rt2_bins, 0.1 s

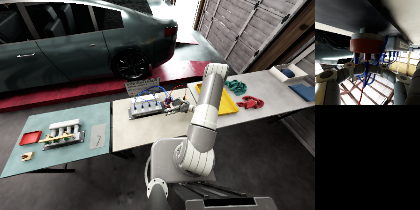R 555 7 837, 54 80 -25, -83 55 -3, 5, tips 0 -17 156, 30 126 155, 0 11 160, -30 126 156. Base. Camera 9 155 1652, 54 -2 -84, -3 -100 0

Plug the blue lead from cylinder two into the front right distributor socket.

0 128 128 126 128 128 128 255 128 128 128 128 128 128 128 128 128 128 128 128 128 128 128
